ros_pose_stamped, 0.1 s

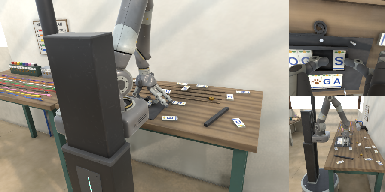R 391 37 870, 0 -7 -100, 0 -100 7, 43, tips 0 -35 158, 30 125 157, 0 31 160, -30 125 157. Base. Camera -602 -505 1382, 80 46 -38, 47 -88 -6
pose: {position: {x: 0.3915, y: 0.0369, z: 0.8702}, orientation: {x: 0.999, y: -0.001, z: -0.001, w: 0.036}}
gripper: {position: 0.0426}
thumb: {thumb_x: 0.0000, thumb_y: -0.0354, thumb_z: 0.1579}
index: {index_x: 0.0303, index_y: 0.1246, index_z: 0.1571}
middle: {middle_x: 0.0000, middle_y: 0.0305, middle_z: 0.1599}
ring: {ring_x: -0.0303, ring_y: 0.1246, ring_z: 0.1571}
base: {forward: 0.0000, left: 0.0000, turn_left: 0.000}

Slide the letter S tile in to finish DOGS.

pose: {position: {x: 0.3915, y: 0.0371, z: 0.8710}, orientation: {x: 0.999, y: -0.001, z: -0.001, w: 0.037}}
gripper: {position: 0.0413}
thumb: {thumb_x: 0.0000, thumb_y: -0.0346, thumb_z: 0.1580}
index: {index_x: 0.0303, index_y: 0.1239, index_z: 0.1576}
middle: {middle_x: 0.0000, middle_y: 0.0304, middle_z: 0.1600}
ring: {ring_x: -0.0303, ring_y: 0.1249, ring_z: 0.1569}
base: {forward: -0.0001, left: 0.0000, turn_left: 0.000}
